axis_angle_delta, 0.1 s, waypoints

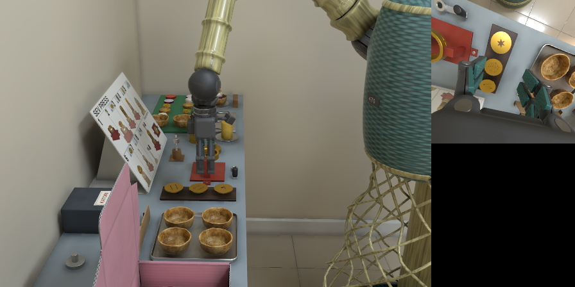R 658 -89 120, 0 0 -100, 25 97 0, 74. Base. Camera 938 1152 735, -22 -89 -40, -97 24 -1

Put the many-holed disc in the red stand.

position: 1.5 -2.3 -5.1; rotation: -0.30 -0.07 -0.95 2.0
base: 0.0 0.0 0.0
